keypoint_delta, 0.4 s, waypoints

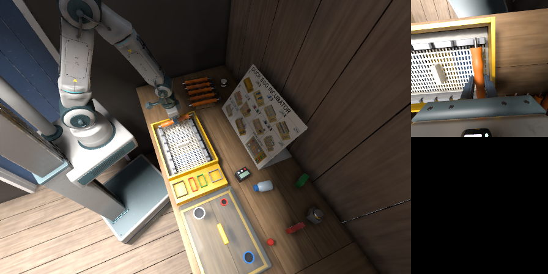R -152 782 622, 8 100 3, -38 0 93, 22. Base. Camera 881, 0 83 55, 100 0 0

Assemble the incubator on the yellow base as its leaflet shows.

R500502500497500508503500492 B500500500
